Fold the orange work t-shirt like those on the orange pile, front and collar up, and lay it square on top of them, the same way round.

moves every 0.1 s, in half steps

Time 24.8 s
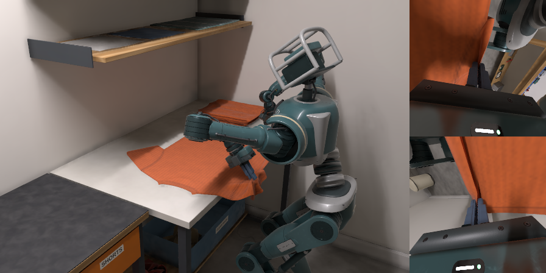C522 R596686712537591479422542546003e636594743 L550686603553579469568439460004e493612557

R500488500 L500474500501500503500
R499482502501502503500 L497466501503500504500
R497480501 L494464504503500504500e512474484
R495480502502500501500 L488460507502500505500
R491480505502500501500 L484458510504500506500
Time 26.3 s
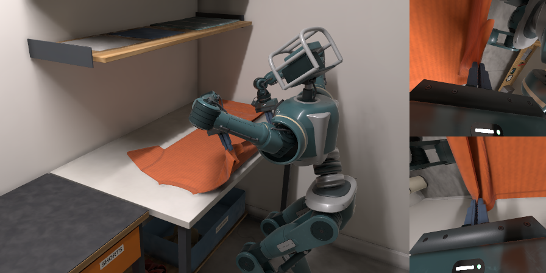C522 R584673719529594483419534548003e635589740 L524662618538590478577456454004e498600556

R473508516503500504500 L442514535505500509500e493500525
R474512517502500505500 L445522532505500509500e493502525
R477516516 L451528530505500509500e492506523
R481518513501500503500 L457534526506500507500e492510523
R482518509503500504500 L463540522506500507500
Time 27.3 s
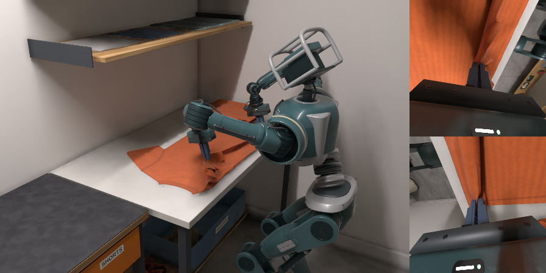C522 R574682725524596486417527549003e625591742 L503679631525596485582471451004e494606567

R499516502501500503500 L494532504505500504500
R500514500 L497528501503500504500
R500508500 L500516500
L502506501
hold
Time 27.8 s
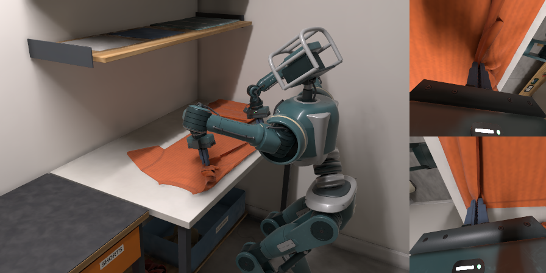C522 R574685725522597487417526549003e624592742 L502685631523596486583474451004e493608567

R500500500
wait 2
R503502499 L504502497
R506504496 L510504494
R507504494 L512506493
R506504496 L510504494
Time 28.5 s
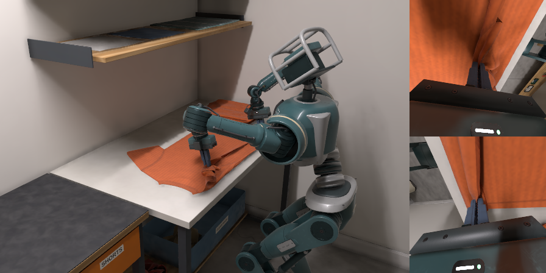C522 R575685725522597487417526549003e625592742 L504686630523596487583474451004e493608566

L506502496
hold
hold
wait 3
R502502501500500500533 L500502500500500500532
hold
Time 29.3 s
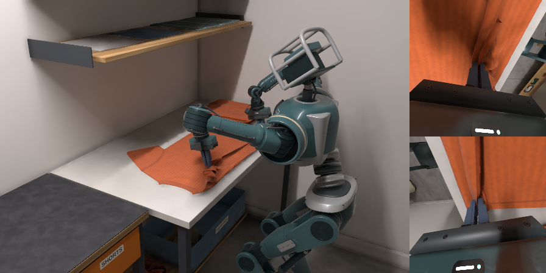C522 R575686725522597487417526549009e625592743 L505686630523596487583474451005e493608566

R500500500
hold
hold
hold
hold
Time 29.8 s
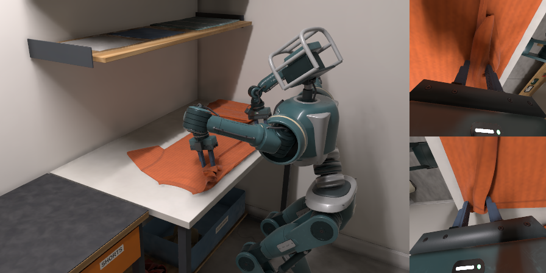C522 R575686725522597487417526549036e625592743 L505686630523596487583474451036e493608566

hold
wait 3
R489500506502500501500 L491496505501500503500
R475498515503500504500 L480492510502500505500
R464496521504500506500 L470488517504500506500e503488508
R458494524505500509500 L466484520506500507500
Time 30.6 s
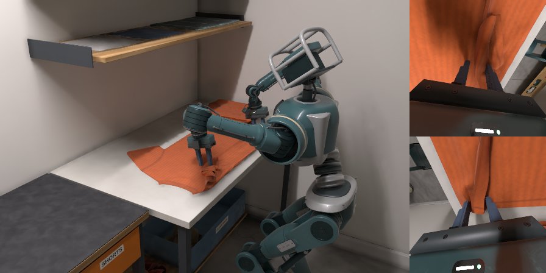C522 R570685727520597488416523549036e622592742 L501685632520597488584477450036e493607567

R453492529505500509500 L465480523505500509500
R450488532505500509500 L464476525505500509500
R447484533505500509500 L463472527506500510500
R447480533506500510500e484512506 L464468525506500510500
R448476531506500510500e486514507 L466464526505500509500
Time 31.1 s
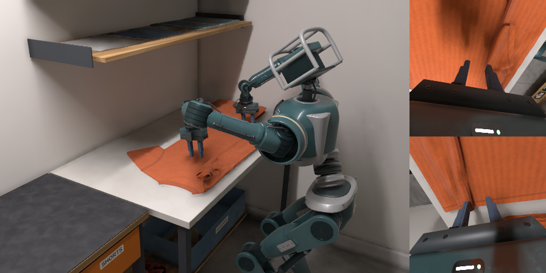C522 R557681735512599493414514550036e617593743 L491678638511599493585487450036e494605570

R448470531505500509500e482502500 L467460529505500509500
R451464530505500509500e480494495 L470460526505500509500
R453462529506500510500e483494494 L473460525506500507500
R459462527506500507500e486500496 L476460522506500507500
R463464522504500506500e490508502 L482460520506500507500
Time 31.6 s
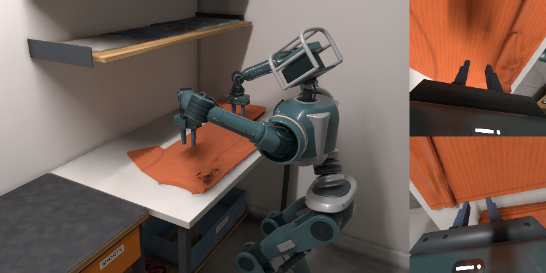C522 R543672743504600498414505551036e612593742 L483667645504600498586496449036e495601573

R467468518504500506500e492506503 L485466517504500506500
R473472514504500506500 L489470515502500505500
R485482508 L494482508
R494492504 L498494504
hold
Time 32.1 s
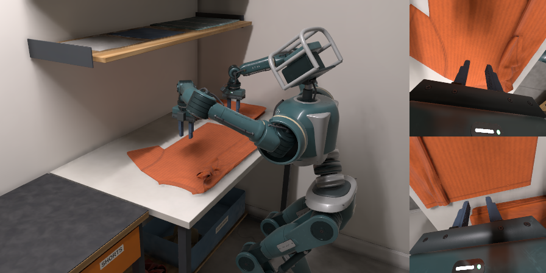C522 R538665747500600500414500551036e610593742 L480660648500600500586500449036e496598575

hold
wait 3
L501500498
hold
hold
L510500487500500500510
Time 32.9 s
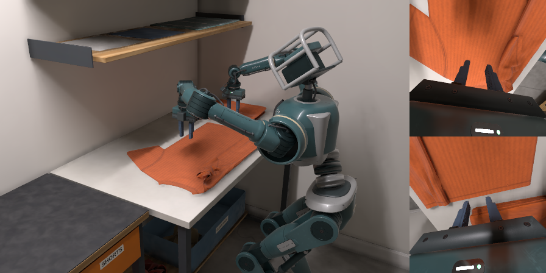C522 R538665747500600500414500551036e610593742 L480661648500600500586500449036e496598575

L523502475
L529504467
L532506464
L536508462e509494458
L537510458500500500500
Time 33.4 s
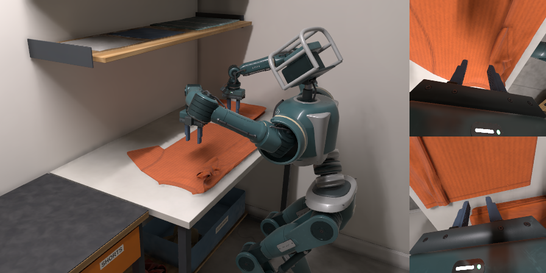C522 R538665747500600500414500551036e610593742 L488662640500600500586500449046e497598565

L539512459
L540518457
L539522459
L537524460
L536526462
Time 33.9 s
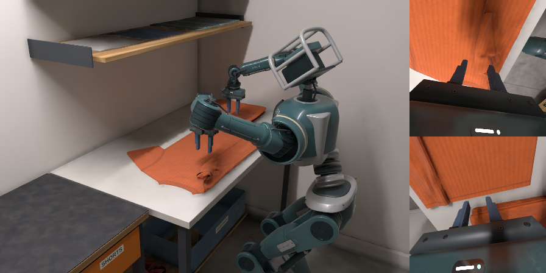C522 R538665747500600500414500551036e610593742 L500668627500600500586500449046e499600554

L535528463e508508468
L531532466
L530534470
L526542473
L519546478
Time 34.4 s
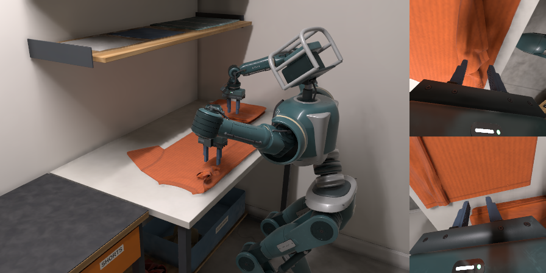C522 R538665747500600500414500551036e610593742 L509678619500600500586500449046e501604546

L510546489
L504542497
L500538500
L500532500e489524504
L500518500e493520501
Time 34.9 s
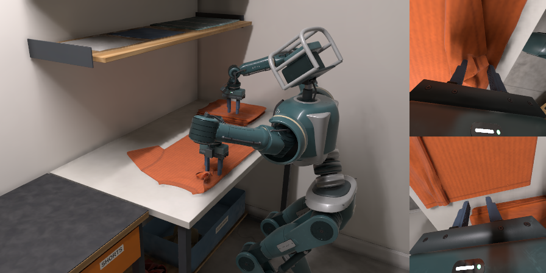C522 R538665747500600500414500551036e610593742 L510688618501600500586499449046e498610547

Le498508499
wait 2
R500500500
hold
L500500500500500500490
L498500504500500500490
L497502505500500500490
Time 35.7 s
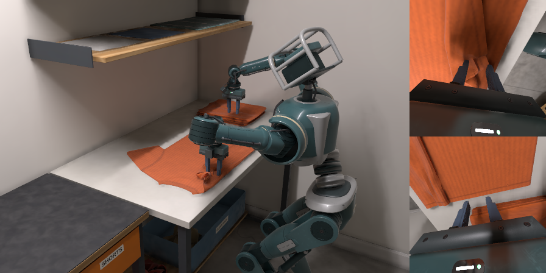C522 R538665746500600500414500551036e610593742 L509688618500600500586500449036e498610547

L496502505500500500490
L496500505500500500490
L497500507500500500490
L497500507500500500490
L498500504500500500492
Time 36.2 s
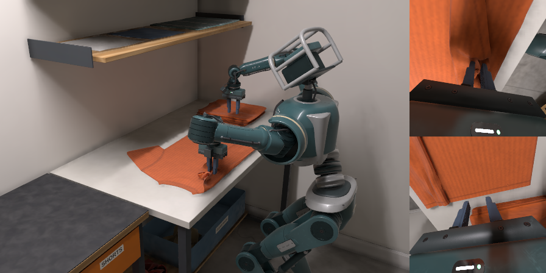C522 R538665747500600500414500551036e610593742 L508688619500600500586500449014e497610549

L500500500500500500493
hold
L500500500500500500495
hold
hold
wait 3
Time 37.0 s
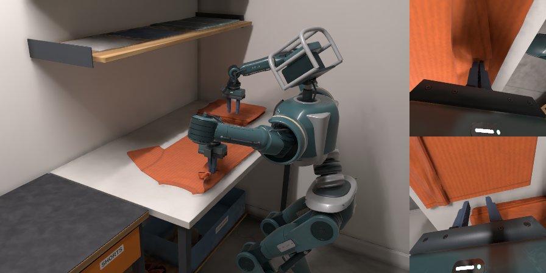C522 R538665747500600500414500551036e610593742 L508688620500600500586500449003e497610549

L497488501498500499500
L495476502497500496500
L491468505498500495500
L488466507496500494500
L484464510494500493500
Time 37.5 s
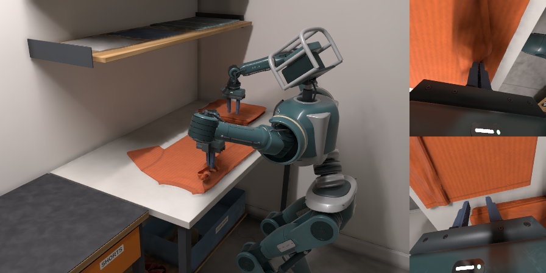C522 R538665746500600500414500551036e610593742 L506682621504600498586496449003e498608549

L481466513495500491500
L478468514495500491500
L475474515494500493500
L475480515496500494500
L479486512498500495500
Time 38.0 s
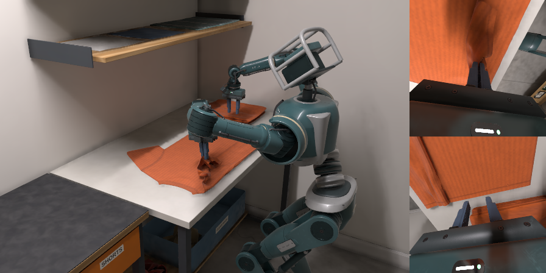C522 R538666747500600500414500551036e610593742 L500674625511599493585487450003e497606554

L489492506
hold
hold
hold
hold
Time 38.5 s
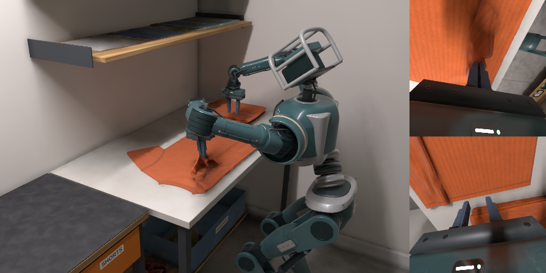C522 R538665747500600500414500551036e610593742 L499673625512599493585486450003e496606555

hold
hold
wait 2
L488500507497500496500
L477500516494500493500e493496530
L471504519493500488500e490498540
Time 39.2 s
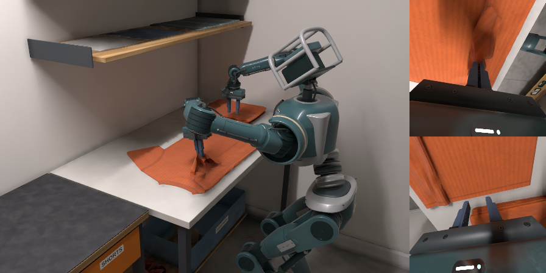C522 R538665747500600500414500551036e610593742 L495673627516598491585482450003e496606558

L466506521493500488500
L463510522493500488500
L462514524492500485500
L464524525490500484500
L467532522490500484500
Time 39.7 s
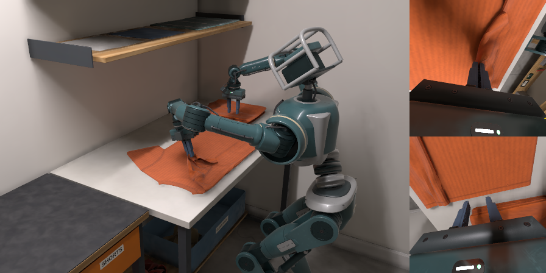C522 R538665747500600500414500551036e610593742 L485677634530594482581466452003e492609572

L472534518493500488500
L477534516495500491500
L483534512496500494500
L489530508497500496500
L494516504
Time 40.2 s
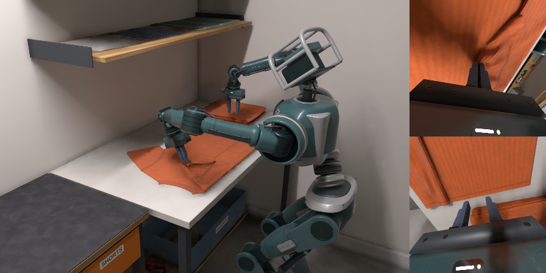C522 R538666747500600500414500551036e610593742 L480686637536591479578458454003e490617582

hold
hold
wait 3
L500500500499500497500
hold
L500500500
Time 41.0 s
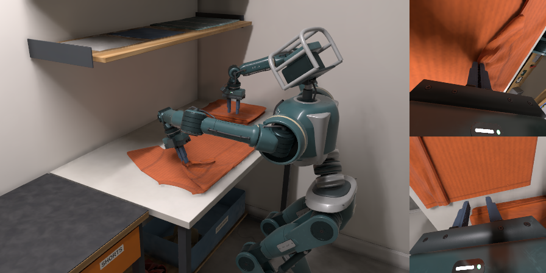C522 R538666747500600500414500551036e610593742 L480686637537590479578457454003e490617582

hold
hold
R504498497 L500500500500500500533
R508494493
R511490492
R512490493
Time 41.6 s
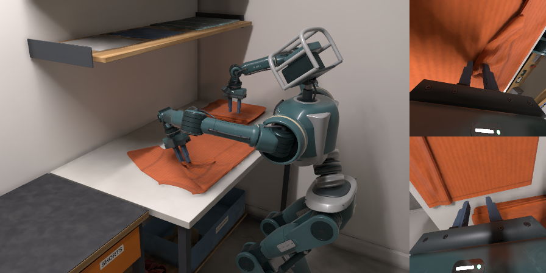C522 R539664745500600500414500551036e612592742 L480686637537590479578457454028e490617582

R513490491
R514490489 L499500502502502501500
R515488487 L497500505503502504500
R517486488 L493502510506504507500
R518486486 L490502513506506510500
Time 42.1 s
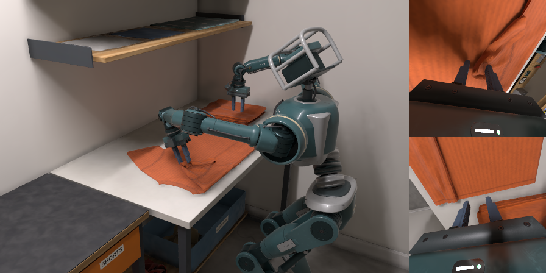C522 R544661742500600500414500551036e616591741 L479686638533592480578462451036e490617582

R518486484 L486502516508506511500
R518486484 L487502518510506511500
R518484486 L486500520511508514500
R518484484 L483498523511510514500e503488504
R518484484 L481498526511512514500
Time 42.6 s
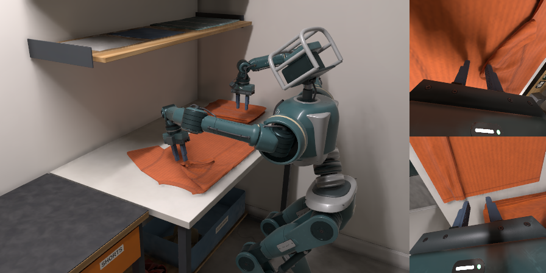C522 R549657738500600500414500550036e622589741 L475686644520597487578476442036e490615583

R520486485 L479496530513512515500
R518486484 L481492531513512515500
R518484486 L477488525511512514500
R518484486 L473484516509514513500
R518486486 L469476510506514510500
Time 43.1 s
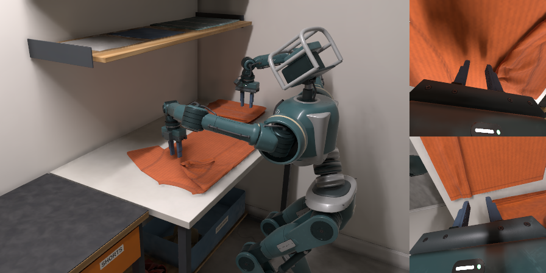C522 R554652734500600500414500551036e628588740 L468683650507600496572492431036e490613584

R518488486 L467468504506512507500
R515488487 L466462502505512504500
R514488489 L465456499503512504500
R511488490 L467454495503510504500
R511492490 L468454494502510505500
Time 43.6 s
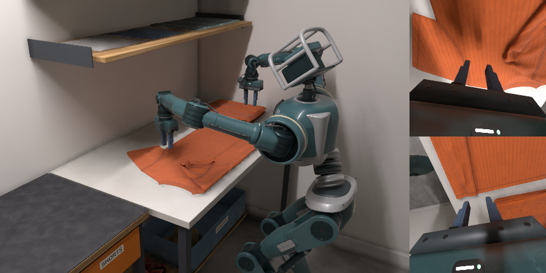C522 R558649731500600500414500551036e632588739 L459672650502600499564498423036e491611584

R511492492 L470458493502508505500
R510492494 L476464495503506504500
L485480495
L495494497
R500500500
hold
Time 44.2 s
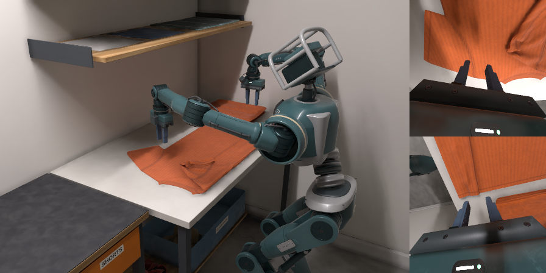C522 R560648729500600500414500550036e634588739 L454665649500600500561500421036e492609584

hold
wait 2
R502500501500502500500
R504500502499504502500
R507498503496506503500
R510498507495510502500
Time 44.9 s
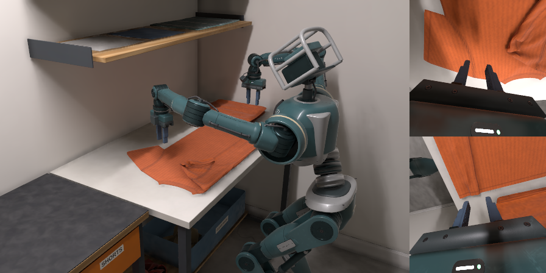C522 R561648730499600498416500554036e635588739 L454666649500600500561500421036e492609584

R512498508494512504500e520502496
R514498507493514506500e526498492
R517498506491518505500e529502494
R518498509489520506500e531508495
R518498509486520507500e536510495
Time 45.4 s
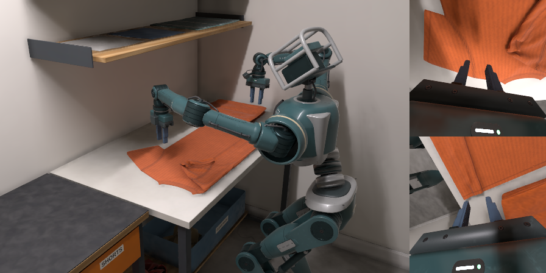C522 R565647732493599490425502566036e643590738 L454666649500600500561500421036e492609584

R519498507485522508500e538512494
R518498504482524509500e540514495
R517498501480526510500e542520495
R516500503477526511500e542524495
R513502500474526512500e542528495
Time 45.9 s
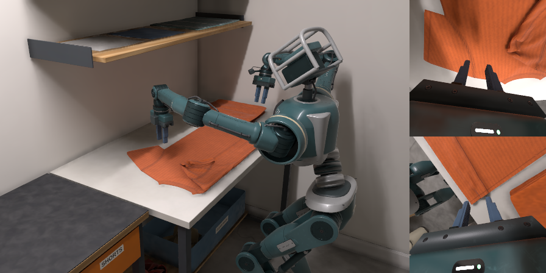C522 R570647733479594474442510581036e654595737 L454666649500600500561500421036e492609584

R511500496473526511500e540530495
R508500493470526512500e539534496 Le504494502
R502500490467526513500e536540499
R498498486465524514500
R492498483463522513500
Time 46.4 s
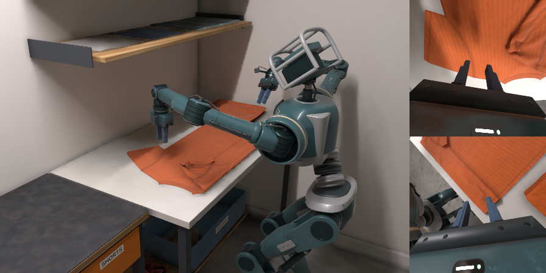C522 R571647730459578453460531586036e665605736 L454665649500600500561500421036e492608584

R489496481463520513500e522548504
R485494480461518513500e518558509
R481492475459514512500e510558511
R477492474459510512500e501550512
R475492473461506508500e496546514
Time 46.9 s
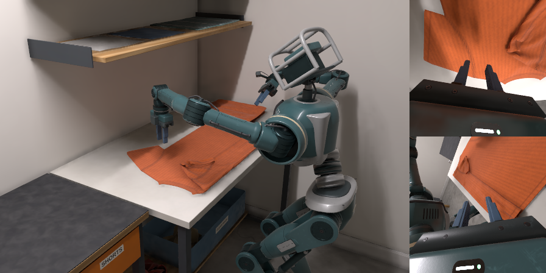C522 R566645724445551434466558574036e668619738 L454666649500600500561500421036e492608584

R473494472468502507500e487548518
R473500472477496507500e481550522
R474506470487488505500e468542525
R476514471498480504500e459534527
R476524471509476504500e451528528
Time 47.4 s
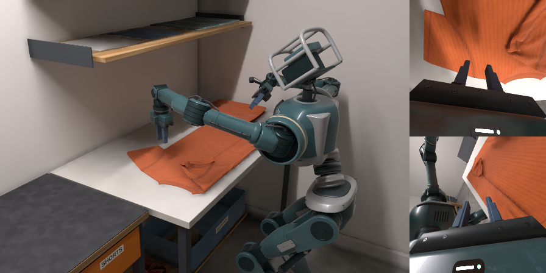C522 R559646717449539423458567562036e661631744 L454666649500600500561500421036e492608584

R477528474520472505500e444520529 Le500500500
R478530476527468504500e438512528
R477532478534466503500e433498526 Le500502500
R478534485537468502500e433490524
R481528493539470503500e439480518 Le500502500
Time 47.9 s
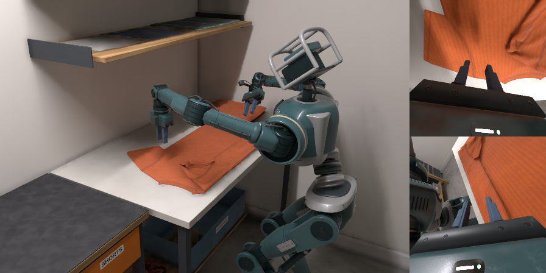C522 R552655710472560425436546561036e644633751 L454665649500600500561500421036e492608584

R483526499539470501500e441470512
R481520507540472499500e445464509
R482516514541476497500e445458505
R487512518541478497500e455458501
R489508524539480496500e461456497
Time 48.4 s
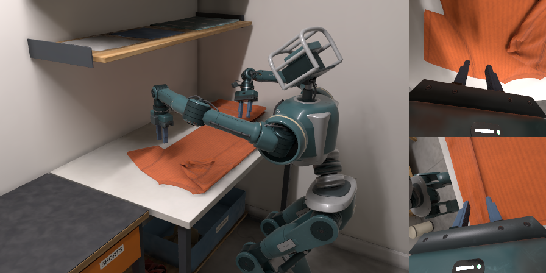C522 R548659713489585449422524558036e629623753 L454666649500600500561500421036e492608584

R488502530537484496500e463454494
R489498532537486496500e468454492
R494494532536488495500e476456491
R494490532533490496500e478460490
R494488531530492497500e485462489
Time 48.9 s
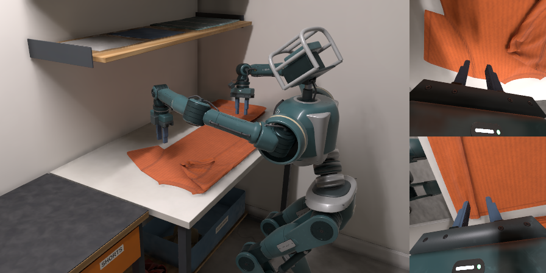C522 R546658722497598479416508554036e621611751 L454666649500600500561500421036e492608584

R497488530526494497500e486464487
R499486526521494497500e490472489
R498488523519496498500e491478491
R498490519516498499500e493480492
R499490513512498499500
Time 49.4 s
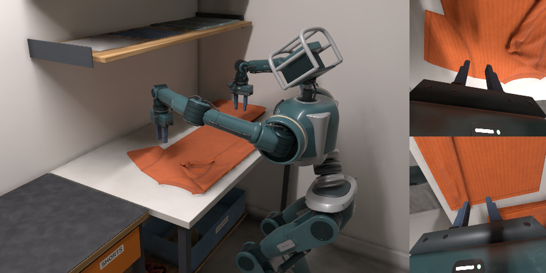C522 R545655728499600498414500551036e618603748 L454665649500600500561500421036e492608584

R500494509507498499500
R500498504503500499500
hold
hold
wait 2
B504499494
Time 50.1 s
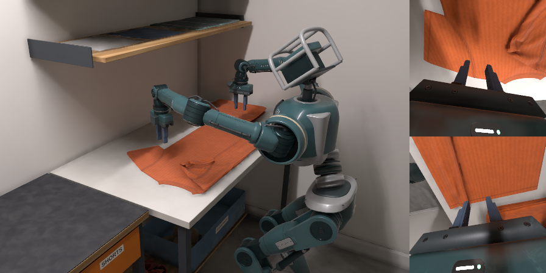C522 R545654729500600500414500551036e618603748 L454666649500600500561500421036e492608584

B516495479
B530490461
B539486450
B539486450
B531489460
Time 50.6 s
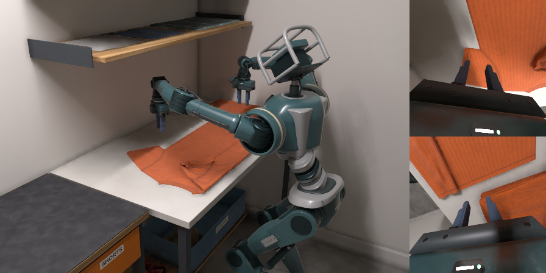C522 R551655752500600500423500564036e626603757 L449666687500600500548500412036e478608613

B517495478
hold
hold
hold
hold
